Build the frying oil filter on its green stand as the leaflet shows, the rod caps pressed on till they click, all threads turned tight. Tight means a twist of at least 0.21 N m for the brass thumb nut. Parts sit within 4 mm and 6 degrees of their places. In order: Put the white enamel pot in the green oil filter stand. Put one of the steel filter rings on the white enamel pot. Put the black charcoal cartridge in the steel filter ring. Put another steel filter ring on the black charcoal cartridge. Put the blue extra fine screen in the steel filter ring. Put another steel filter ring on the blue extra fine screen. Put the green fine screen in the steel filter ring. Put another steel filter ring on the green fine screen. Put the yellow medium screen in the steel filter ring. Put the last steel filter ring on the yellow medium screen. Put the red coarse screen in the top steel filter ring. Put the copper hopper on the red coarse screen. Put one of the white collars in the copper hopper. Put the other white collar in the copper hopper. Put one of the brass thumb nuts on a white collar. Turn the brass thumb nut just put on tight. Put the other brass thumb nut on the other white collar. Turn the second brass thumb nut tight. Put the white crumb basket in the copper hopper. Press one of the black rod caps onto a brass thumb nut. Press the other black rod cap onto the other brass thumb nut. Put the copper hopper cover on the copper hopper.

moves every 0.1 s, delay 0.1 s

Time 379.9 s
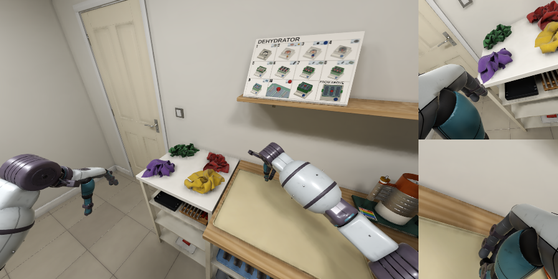C528 R591640404499600501570500571006t521543653i534571655m509568654e623609285 L392617352500600501494501400119t521514652i530370654m506370654e358625235

R552482481500495500500e536488470
R552481482501496500500e534487469
R552482482501496499500e531487469
R553481482501496499500e530485469
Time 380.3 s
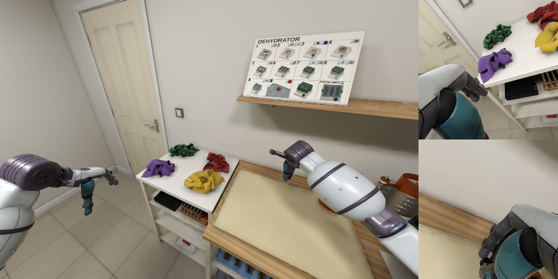C528 R614631396500600502565498576006t521543653i534571655m509568654e641603270 L392617352500600501494501400119t521514652i530370654m506370654e358625235

R553481482501496500500e528484469
R553482482501496500500e527484469
R553482482501496500500e525484469
R553482481500496500500e523483470
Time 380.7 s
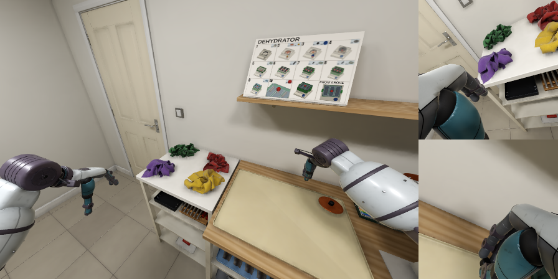C528 R636624389501600503560497580006t521543653i534571655m509568654e652597258 L392617352500600500494501400119t521514652i530370654m506370654e358625235

R553481481501496500500e521483470
R552481482501496499500e519482471
R552483482501496499500
R552481482501497500500
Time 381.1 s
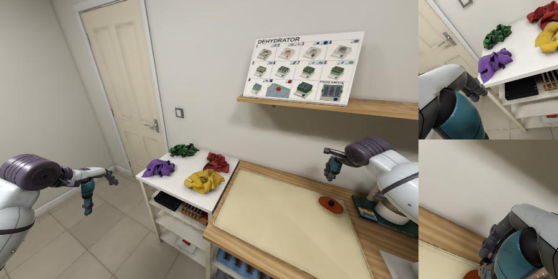C528 R657616382502600504555496583006t521543653i534571655m509568654e660590247 L392617352500600501494501400119t521514652i530370654m506370654e358625235

R553482481501497500500
R553482481501496499500
R553481482501496499500
R552481482501496499500
